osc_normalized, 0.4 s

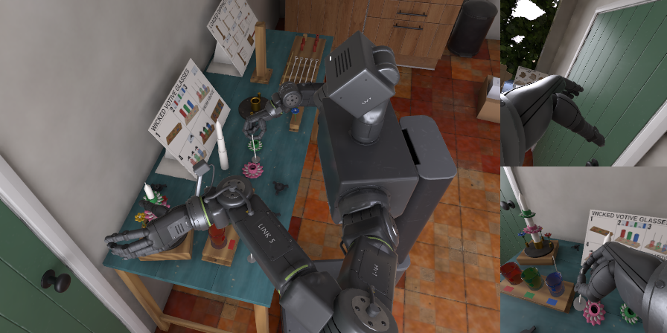R 311 -313 1049, 24 55 -80, 92 -39 1, 0, tips 15 30 90, 16 43 92, 6 37 60, -8 34 53, -18 33 48. L 539 234 1450, 91 -33 -26, -39 -90 -21, 81, tips 13 10 103, 18 -89 104, 3 -89 105, -11 -90 102, -24 -88 86. Base. Camera 302 610 2066, 1 -62 -78, -100 4 -5

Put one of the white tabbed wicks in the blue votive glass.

[0.358, 0.355, -0.085, -0.003, 0.003, 0.342, 1.00, 0.000, 0.000, 0.000, 0.000, 0.000, 0.000, 0.000, 0.000, 0.000, 0.000, 0.000, 0.000, 0.000, 0.000, 0.000, 0.006, -0.003, -0.002, 0.000, 0.000, 0.000, -1.00, 0.000, 0.000, 0.000, 0.000, 0.000, 0.000, 0.000, 0.000, 0.000, 0.000, 0.000, 0.000, 0.000, 0.000, 0.000, 0.000, 0.000, 0.000]
